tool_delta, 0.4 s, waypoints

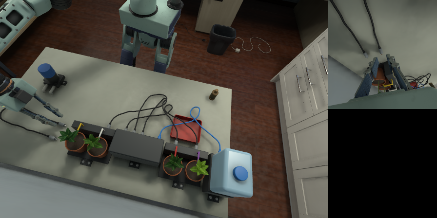R -391 634 264, 38 91 -14, 33 0 94, 31. Base. Camera 703, 7 89 45, 100 -8 0

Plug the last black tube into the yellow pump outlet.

R523499539500498500500 B500500500
